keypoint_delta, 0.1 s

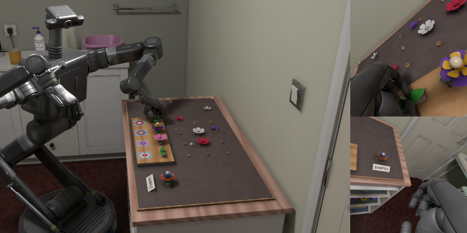R -361 633 1269, 0 100 0, 89 0 -45, 14, tips 17 27 106, 18 67 108, 6 43 74, -10 40 66, -21 39 60. L -77 852 1730, 6 100 6, -97 7 -24, 3, tips 18 -34 106, 19 -58 108, 7 -45 65, -10 -42 58, -22 -41 53. Base. Camera 893, 1 43 90, 100 -2 0

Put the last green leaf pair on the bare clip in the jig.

R500500500504500498496500502i500500500m500500500r500500500l500500501 L500505500504499501495500499t500497499i501505498m500500501r500500500l501500500 B500500500
